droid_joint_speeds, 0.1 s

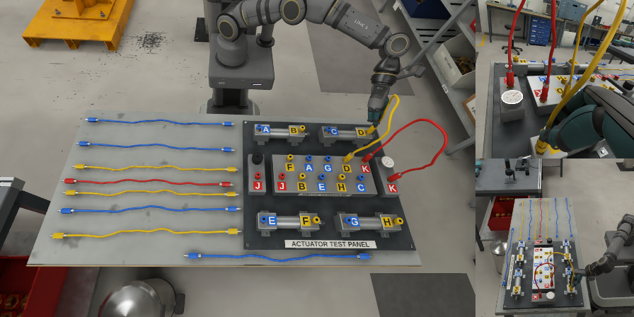R joints -61 52 -8 45 -40 68 123, 496 457 927, 36 36 -86, 71 -70 0, 0, tips 13 32 104, 14 46 106, 5 37 53. Torso joints 429. Base. Camera 907 -13 1482, -44 5 -89, 0 100 5

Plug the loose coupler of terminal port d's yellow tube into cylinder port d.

[0.03, 0.01, 0.02, -0.21, 0.03, 0.15, -0.14, 1.00, 0.000, 0.000, 0.000, 0.000, 0.000, 0.000, 0.000, 0.000, 0.000, 0.000, 0.000, 0.000, 0.00]
